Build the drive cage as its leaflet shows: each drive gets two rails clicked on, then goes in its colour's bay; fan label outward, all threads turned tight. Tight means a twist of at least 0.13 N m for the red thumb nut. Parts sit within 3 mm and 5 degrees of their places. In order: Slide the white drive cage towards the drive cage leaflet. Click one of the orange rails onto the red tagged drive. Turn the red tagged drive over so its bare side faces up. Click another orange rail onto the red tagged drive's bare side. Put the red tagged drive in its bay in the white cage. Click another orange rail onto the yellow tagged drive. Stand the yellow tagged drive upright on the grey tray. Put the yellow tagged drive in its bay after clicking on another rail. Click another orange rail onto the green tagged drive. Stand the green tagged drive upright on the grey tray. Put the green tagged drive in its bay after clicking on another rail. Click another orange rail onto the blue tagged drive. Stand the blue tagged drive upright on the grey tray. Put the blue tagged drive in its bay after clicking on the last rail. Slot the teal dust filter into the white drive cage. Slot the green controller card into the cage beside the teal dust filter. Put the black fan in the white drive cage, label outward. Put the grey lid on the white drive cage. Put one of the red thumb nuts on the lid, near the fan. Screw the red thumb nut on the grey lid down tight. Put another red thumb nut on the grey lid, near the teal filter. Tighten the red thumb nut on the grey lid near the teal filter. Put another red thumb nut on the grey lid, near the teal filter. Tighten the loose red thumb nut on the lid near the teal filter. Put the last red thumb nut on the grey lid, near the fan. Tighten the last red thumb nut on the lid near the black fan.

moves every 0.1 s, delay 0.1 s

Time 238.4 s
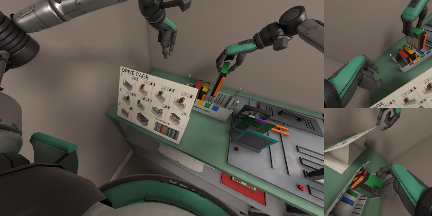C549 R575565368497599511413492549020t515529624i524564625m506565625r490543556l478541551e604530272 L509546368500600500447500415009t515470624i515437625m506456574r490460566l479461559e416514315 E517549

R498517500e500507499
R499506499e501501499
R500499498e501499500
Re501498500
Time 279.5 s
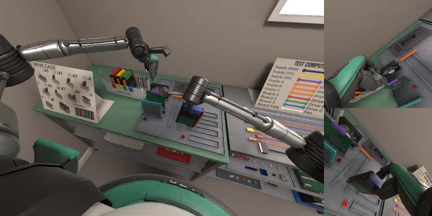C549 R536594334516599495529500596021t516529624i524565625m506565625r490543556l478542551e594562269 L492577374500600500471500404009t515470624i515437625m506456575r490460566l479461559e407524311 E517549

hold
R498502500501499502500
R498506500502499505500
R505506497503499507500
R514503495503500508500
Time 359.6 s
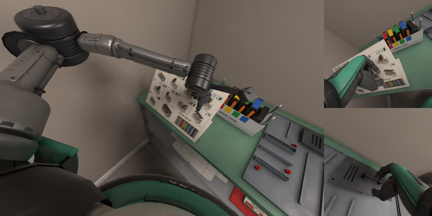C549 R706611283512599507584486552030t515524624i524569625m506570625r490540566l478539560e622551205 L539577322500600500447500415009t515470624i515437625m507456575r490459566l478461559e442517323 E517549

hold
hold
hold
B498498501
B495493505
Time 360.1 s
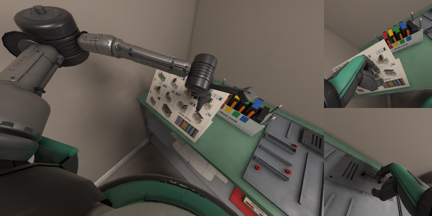C549 R707614282512599507584486553030t515524624i524569625m506570625r490540566l478539560e622554207 L539577322500600500447500415009t515470624i515437625m507456575r490459566l478461559e442517323 E517549

B490487511
B484481517
B480476521
R501500497501500500500 B477472524
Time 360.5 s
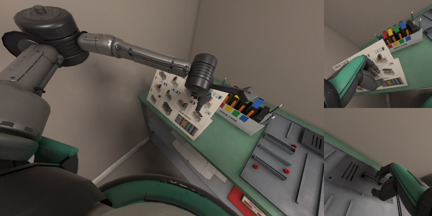C549 R707614282512599507584486553030t515524624i524569625m506570625r490540566l478539560e623554205 L539577322500600500447500415009t515470624i515437625m507456575r490459566l478461559e443517320 E517549

B475469526
B475469527
B477470526
B478473524
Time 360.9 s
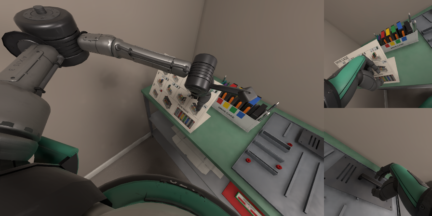C549 R707614282512599507584486552030t515524624i524569625m506570625r490540566l478539560e621554207 L539577322500600500447500415009t515470624i515437625m507456575r490459566l478461559e442517324 E517549

B481477520
B486483515
B491489510
hold
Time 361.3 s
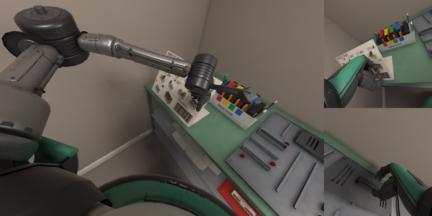C548 R706614283512599508584486552030t515524624i524569625m506570625r490540566l478539560e621554208 L539577322500600500447500415009t515470624i515437625m507456575r490459566l478461559e442517324 E517549

hold
R499500502t500501500
R500507503500499500500t500503500i500499500m500499500
R501515503500498500500t501508498i500496499m500497499r500500498l501500498
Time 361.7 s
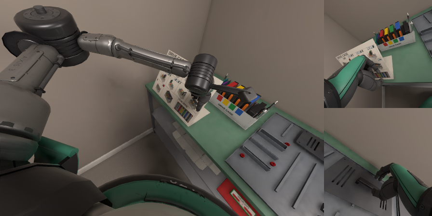C549 R707614282512599507584486552030t515524624i524569625m506570625r490540566l478539560e621554207 L539577322500600500447500415009t515470624i515437625m507456575r490459566l478461559e442517323 E517549

R501517502t500501500i500499500m500499500r499500500l501500500
R501514502t500498500r500500501
R499512502r500500501l500500501
R499510501i500501500
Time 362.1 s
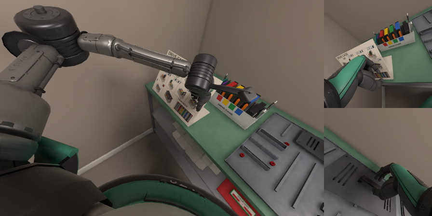C549 R707621284512599507583486554025t515527624i524567625m506568625r490540566l479539560e620558211 L539577322500600500447500415009t515470624i515437625m507456575r490459566l478461559e442517323 E517549

R499506500500500500500
R500502499t500502500i500497500m500498500
Rt500504500i500495500m500495500
Rt500504500
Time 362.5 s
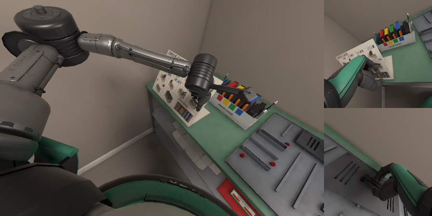C549 R707623284512599507583486554027t515525624i524568625m506568625r490540566l479539560e620560212 L539577322500600500447500415009t515470624i515437625m507456575r490459566l478461559e442517323 E517549

Rt500504500i500495500m500495500
Rt500504500i500495500m500495500
Ri500495500m500495500
Rt500503500i500500499m501500500
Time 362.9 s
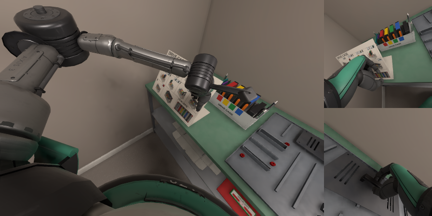C549 R707624284512599507583486554017t515530624i524562626m506562625r490540566l479539560e620560212 L539577322500600500447500415009t515470624i515437625m507456575r490459566l478461559e442517323 E517549

Ri500501500m500501500
Rt500507498i499495498m500496498r500500499l500500499
Rt501514495i498490497m499491496r500500497l500500497
Rt502521492i498487496m499488495l501500497
Rr500500497
R500498500r500500497l501501497
R500495500
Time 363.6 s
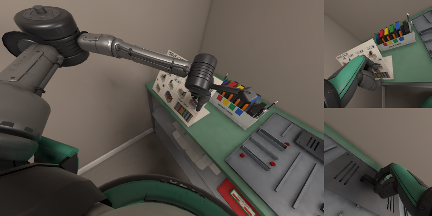C549 R707624283512599507583486554011t515534624i524559625m506560625r490540563l479539557e620560212 L539577322500600500447500415009t515470624i515437625m507456575r490459566l478461559e442517323 E517549

R500490500r500500497
R500482500r500500497l500500498
R500477500
R499475500r500501497l500500498
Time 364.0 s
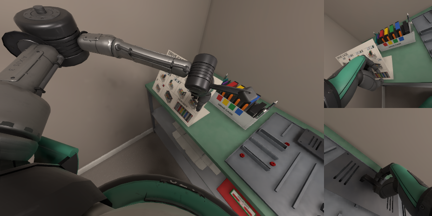C549 R707621283512599507583486554011t515533624i524559625m506559625r490540560l479540554e620558210 L539577322500600500447500415009t515470624i515437625m507456575r490459566l478461559e442517323 E517549

R499477499
R499485500
Rr499501499l500501499
R500498500
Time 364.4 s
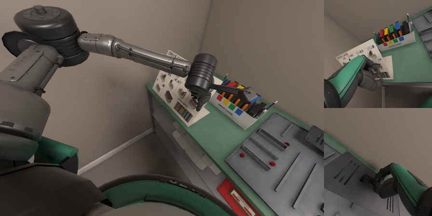C549 R707612284512599508583486554011t515533624i524559625m506559625r490541557l479540552e621554207 L539577322500600500447500415009t515470624i515437625m507456575r490459566l478461559e442517323 E517549

hold
R499496500r500502499l500501499
R496488502
R493477505
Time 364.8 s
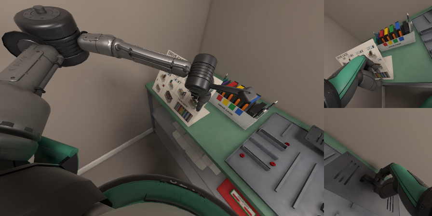C549 R707612284512599507583486554011t515533624i524559625m506559625r490542556l478541551e621554207 L539577322500600500447500415009t515470624i515437625m507456575r490459566l478461559e442517323 E517549

R489462510
R485452513
R483447516
R480448519
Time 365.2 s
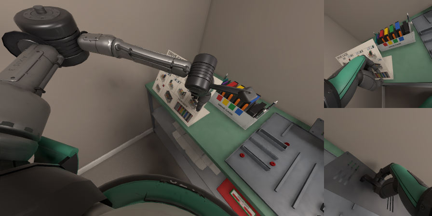C549 R702598288512599508583486554011t515533624i524559625m506559625r490543556l478542551e623547204 L539577322500600500447500415009t515470624i515437625m507456575r490459566l478461559e442517323 E517549

R474455525
R469464531499500500500
R465476536499501500500
R461486539499501500500
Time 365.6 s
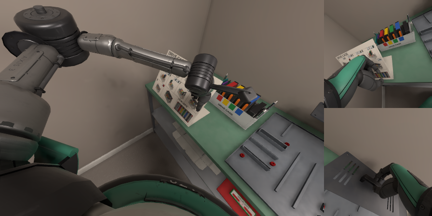C549 R694581297512599507583486554011t515533624i524559625m506559625r490543556l478542551e625542207 L539577322500600500447500415009t515470624i515437625m507456575r490459566l478461559e442517323 E517549

R459493541
R459495541499500499500
R459497541
R459497541499501500500
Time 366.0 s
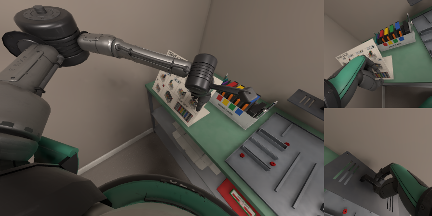C549 R677577314512599505584487553011t515533624i524559625m506559625r490543556l478542551e623551221 L539577322500600500447500415009t515470624i515437625m507456575r490459566l478461559e442517323 E517549

R459496540499501500500
R459497540
R459497540499500499500
R459497540499501499500
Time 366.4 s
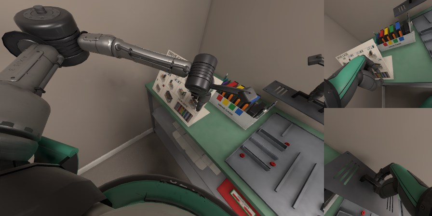C549 R658576334512599503584488553011t515533624i524559625m506559625r490543556l478542551e618557238 L539577322500600500447500415009t515470624i515437625m507456575r490459566l478461559e442517323 E517549

R459497540
R459498540499501500500e478495540
R459497540
R460497540
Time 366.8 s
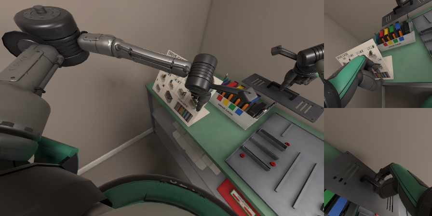C549 R640577352512599501585489552011t515533624i524559625m506559625r490543556l478542551e609557257 L539577322500600500447500415009t515470624i515437625m507456575r490459566l478461559e442517323 E517549

R460497540499500499500
R461497538499501499500
R468497530
R478497520t501520492m500491496
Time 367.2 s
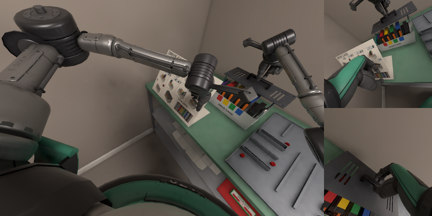C549 R623576369513599499585490551011t515533624i524559625m506559625r490543556l478542551e595552274 L539577322500600500447500415009t515470624i515437625m507456575r490459566l478461559e442517323 E517549

R490497509
hold
hold
hold
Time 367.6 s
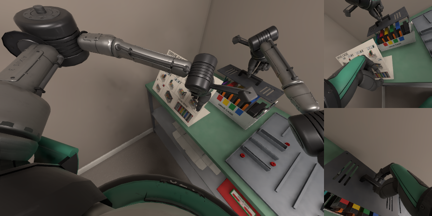C549 R618576375513599499585489551011t515534624i524559625m507560625r490543556l478542551e589549279 L539577322500600500447500415009t515470624i515437625m507456575r490459566l478461559e442517323 E517549

hold
R499498500
hold
R499498498
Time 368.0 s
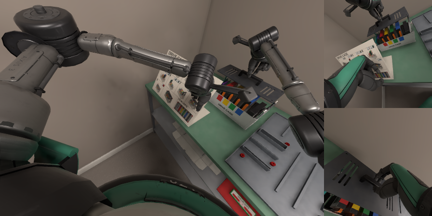C549 R618576375513599499585489551011t515534624i524559625m507560625r490543556l478542551e589549279 L539577322500600500447500415009t515470624i515437625m507456575r490459566l478461559e442517323 E517549

R496502494499501499500
R494506489
R491508485499501499500
R491509484499502499500
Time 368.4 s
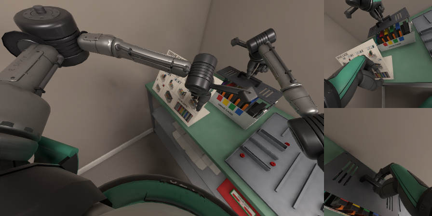C549 R617577374514599498586489550011t515534624i524559625m507560625r490543556l478542551e590552277 L539577322500600500447500415009t515470624i515437625m507456575r490459566l478461559e442517323 E517549

R493509490
R497508496
R498504498499500500500
hold
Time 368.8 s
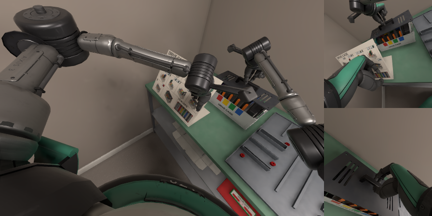C549 R614582369515599497586488549011t514533624i524559625m507560625r490543556l478542551e592556274 L539577322500600500447500415009t515470624i515437625m507456575r490459566l478461559e442517323 E517549

hold
hold
Rt503520493
hold
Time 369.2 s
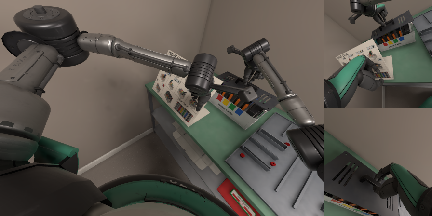C549 R614583368515599496586489549011t514533624i524559625m507560625r490543556l478542551e592557274 L539577322500600500447500415009t515470624i515437625m507456575r490459566l478461559e442517323 E517549

hold
R499497500
hold
hold
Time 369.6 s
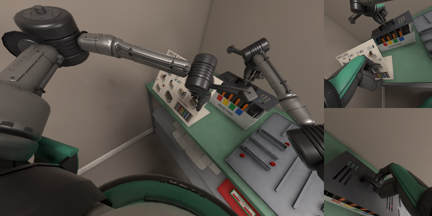C549 R614583368515599496586489549011t515533624i524559625m507559625r490543556l478542551e592557274 L539577322500600500447500415009t515470624i515437625m507456575r490459566l478461559e442517323 E517549

hold
R500499499
R500500499499499501500
R500501499
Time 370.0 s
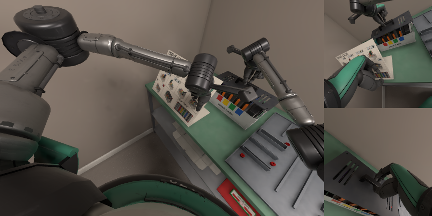C549 R614583368515599496586489549011t515533624i524559625m507559625r490543556l478542551e592557274 L539577322500600500447500415009t515470624i515437625m507456575r490459566l478461559e442517323 E517549

R500502499
R500503499
R499503499
R499503500
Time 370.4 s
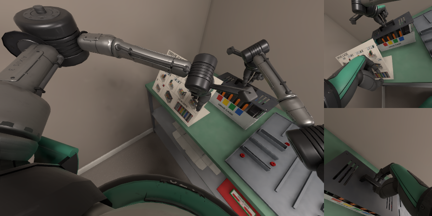C549 R614585368514599495586490550011t515533624i524559625m507559625r490543556l478542551e592557274 L539577322500600500447500415009t515470624i515437625m507456575r490459566l478461559e442517323 E517549

R499503500
R499503500
R499502499
hold
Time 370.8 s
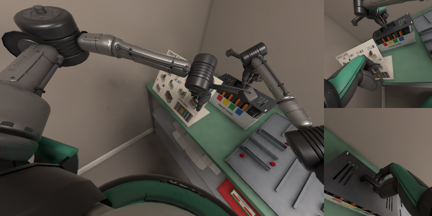C549 R614587368514599496586490550011t515533624i524559625m507559625r490543556l478542551e591558274 L539577322500600500447500415009t515470624i515437625m507456575r490459566l478461559e442517323 E517549

R500501499
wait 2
Lt500502500i500497500
Lt500510502i500487502m499499510
Lt500525502i503473502m498487533
Lt500533500i507465500m497464547
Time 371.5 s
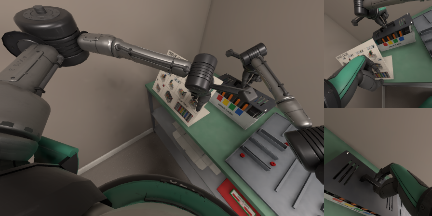C549 R614587368514599496586490550011t515534624i524559625m507560625r490543556l478542551e592558274 L539577322500600500447500415010t515471624i515435625m507456575r490459566l478461559e442517323 E517549

Lt500532497i506473498m500447538
Li506484496m502457519
Li503493498m502473503
Lm501485500
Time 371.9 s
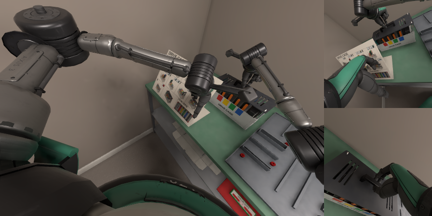C549 R614587368514599496586490550011t515534624i524559625m507560625r490543556l478542551e592558274 L539577322500600500447500415091t515509624i522398625m505408626r490459566l478461559e442517323 E517549

hold
Lt500501500
hold
R500498500
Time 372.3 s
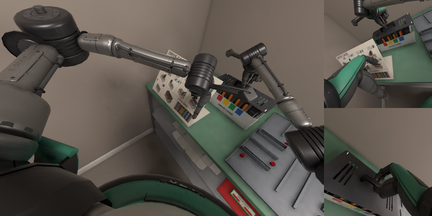C549 R614587368514599496586490550011t515534624i524559625m507560625r490543556l478542551e592558274 L539577322500600500447500415096t515512623i524394624m506394626r490459566l478461559e442517323 E517549

hold
hold
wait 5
R500501499t502515495i499492497m499493497 L500499501500505500500t500495501i500503501m500503499
R500502499500501500500t501504499i500498499m500498499 L499498503500511500500t500489501i500509501m500509499
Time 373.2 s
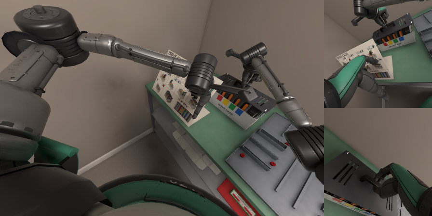C549 R614587368514599496586490550011t515533624i524559625m507560625r490543556l478542551e591558274 L539577322500600500447500415096t515512623i524394624m506394626r490459566l478461559e442517323 E517549

Rt500499500i500501500m500501500 L498497505500518500500t500486501i500511501m500511500
R499501499500500500500t500499500i500501500m500501500 L498497507500524499500t500488501i500512500m500513500
R500493500t500498500i499502500m500502500 L499497509500527499500i500511500m500513501
R500484499500499500500t500497500i500502500m500502500 L499496509500528500500i500512500m500512500e482502497
